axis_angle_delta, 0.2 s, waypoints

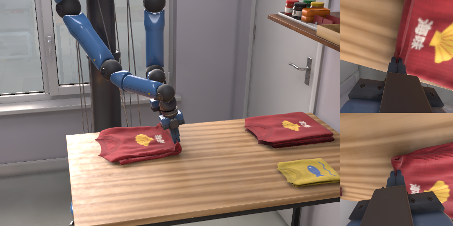R 620 75 56, 3 21 -98, -16 -96 -21, 6. L 437 105 54, 11 13 -99, -16 -98 -14, 6. Base. Camera 2234 -734 944, -83 40 -39, 43 90 1

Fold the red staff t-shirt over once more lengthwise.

right position: 0.0 0.2 0.0; rotation: -0.99 0.10 0.04 0.3; gripper: 0.4
left position: 0.0 0.2 0.0; rotation: -0.94 0.16 0.29 0.2; gripper: 0.4
